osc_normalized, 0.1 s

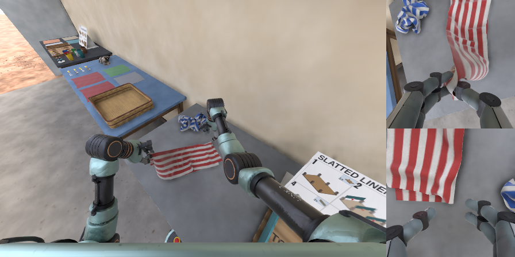R 631 -107 91, 0 0 -100, 88 48 0, 45, tips 0 -32 145, 12 30 147, -12 30 147. L 439 199 198, 43 -23 -87, -88 -32 -34, 0, tips 0 6 145, 12 -4 146, -12 -4 146. Base. Head 0 48. Camera 130 0 715, 67 0 -74, 0 -100 0

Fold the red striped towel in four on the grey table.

[-0.004, -0.002, -0.003, 0.000, 0.000, 0.000, 0.29, 0.000, 0.000, 0.000, 0.000, 0.000, 0.000, 0.000, 0.000, 0.000, -0.003, 0.003, -0.001, 0.011, -0.003, 0.002, 1.00, 0.000, 0.000, 0.000, 0.000, 0.000, 0.000, 0.000, 0.000, 0.000, 0.000, 0.000, 0.000, 0.000, 0.000]
